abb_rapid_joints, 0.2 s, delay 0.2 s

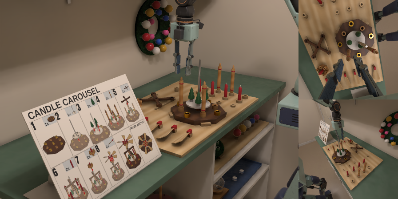R joints -22 24 -16 99 8 58 93, 512 82 210, 1 1 -100, -100 1 -1, 36. Torso joints 415. Base. Camera -272 1395 649, 55 -76 -35, -81 -59 0
MoveAbsJ [-22.1,23.7,-16.2,99.3,8.2,57.5,93.2], vmax, fine, tool0;
g_MoveTo 35.5;
Set_torso [415.3];
Set_base [0.0,0.0,0.0];

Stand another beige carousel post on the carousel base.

MoveAbsJ [-14.9,23.6,-17.7,100.0,9.0,57.4,84.1], vmax, fine, tool0;
Set_base [-0.1,0.0,0.0];
